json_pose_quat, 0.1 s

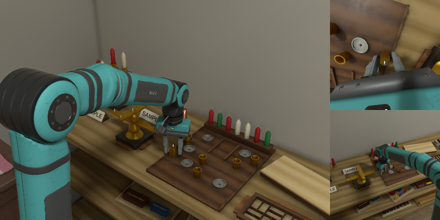R 629 161 31, 0 0 -100, -54 84 0, 38. Camera -80 -537 782, 60 62 -51, 71 -70 -2
{"arm": {"position": [0.629, 0.161, 0.031], "rotation": [0.002, 0.282, -0.959, -0.001], "gripper": 0.038}}

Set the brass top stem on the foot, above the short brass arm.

{"arm": {"position": [0.629, 0.160, 0.031], "gripper": 0.000}}
